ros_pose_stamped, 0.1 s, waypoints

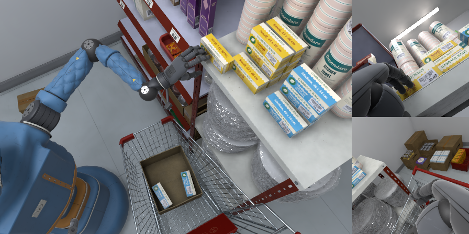R 508 -56 1325, 0 88 -48, 91 -19 -36, 96, tips 17 -13 122, 29 106 124, 6 107 125, -18 107 121. L 618 566 1185, 74 63 -25, -17 -18 -97, 74, tips 17 -2 124, 28 -92 125, 6 -92 125, -17 -92 121. Camera 690 -5 1948, -13 41 -90, 97 26 -2
right_pose: {position: {x: 0.5079, y: -0.0556, z: 1.3248}, orientation: {x: -0.720, y: -0.468, z: -0.279, w: 0.429}}
right_gripper: {position: 0.0960}
right_thumb: {thumb_x: 0.0168, thumb_y: -0.0127, thumb_z: 0.1219}
right_index: {index_x: 0.0291, index_y: 0.1059, index_z: 0.1235}
right_middle: {middle_x: 0.0056, middle_y: 0.1070, middle_z: 0.1246}
right_ring: {ring_x: -0.0180, ring_y: 0.1068, ring_z: 0.1211}
left_pose: {position: {x: 0.6184, y: 0.5655, z: 1.1846}, orientation: {x: -0.721, y: 0.322, z: -0.263, w: 0.554}}
left_gripper: {position: 0.0737}
left_thumb: {thumb_x: 0.0171, thumb_y: -0.0015, thumb_z: 0.1238}
left_index: {index_x: 0.0277, index_y: -0.0917, index_z: 0.1248}
left_middle: {middle_x: 0.0056, middle_y: -0.0917, middle_z: 0.1247}
left_ring: {ring_x: -0.0166, ring_y: -0.0918, ring_z: 0.1207}

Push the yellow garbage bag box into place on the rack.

right_pose: {position: {x: 0.5074, y: -0.0558, z: 1.3249}, orientation: {x: -0.720, y: -0.468, z: -0.279, w: 0.429}}
left_pose: {position: {x: 0.6030, y: 0.5510, z: 1.1888}, orientation: {x: -0.721, y: 0.322, z: -0.263, w: 0.554}}
left_gripper: {position: 0.0739}
left_thumb: {thumb_x: 0.0170, thumb_y: -0.0015, thumb_z: 0.1238}
left_index: {index_x: 0.0273, index_y: -0.0919, index_z: 0.1248}
left_middle: {middle_x: 0.0056, middle_y: -0.0919, middle_z: 0.1247}
left_ring: {ring_x: -0.0164, ring_y: -0.0920, ring_z: 0.1207}
